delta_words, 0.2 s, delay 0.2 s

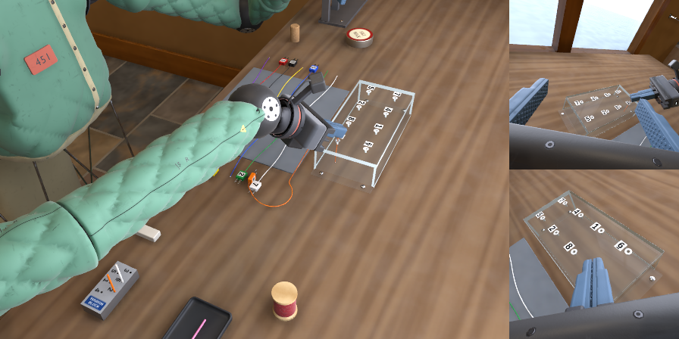R 121 624 753, 72 56 41, 49 0 -87, 0. L 204 491 1025, 35 22 -91, -92 -12 -38, 110. Camera 709, -4 69 72, 100 5 0

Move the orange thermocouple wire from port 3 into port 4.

R right 1 up 18 tipaway 0 close 1 L right 0 tipaway 0
